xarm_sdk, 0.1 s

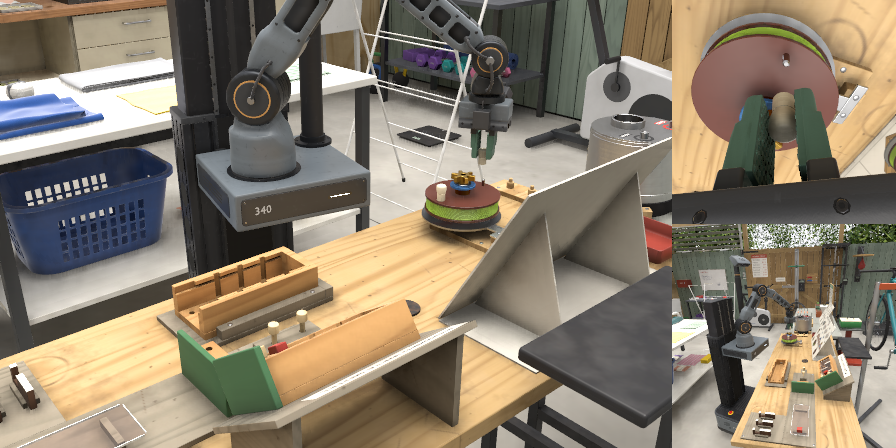R 324 373 149, 1 0 -100, 73 68 0, 17. Base. Camera 1475 -488 630, -83 38 -41, 43 90 -2
arm.set_servo_cartesian([324.1, 373.5, 149.5, 179.9, 0.4, 132.8])
arm.set_gripper_position(157)
base.move(0.0, 0.0, 0.0)

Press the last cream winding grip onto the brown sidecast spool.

arm.set_servo_cartesian([320.5, 381.2, 133.8, 179.8, 0.2, 132.7])
arm.set_gripper_position(4)
base.move(0.1, 0.0, 0.0)
